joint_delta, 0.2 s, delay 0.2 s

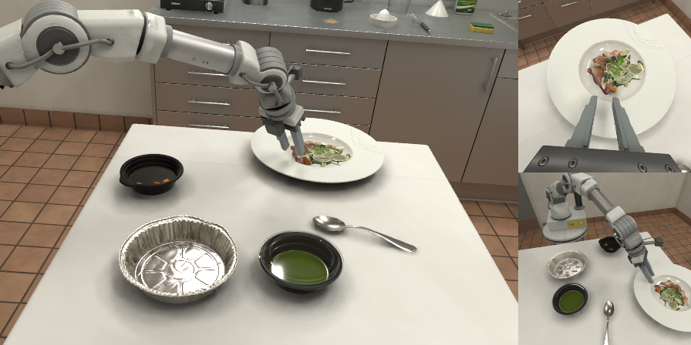R joints -22 60 1 48 23 47 133, 699 365 62, 28 45 -85, 85 -53 0, 28. Torso joints 275. Camera 622 -560 555, 1 85 -52, 100 3 7

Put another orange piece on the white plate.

R580419599631525519286500
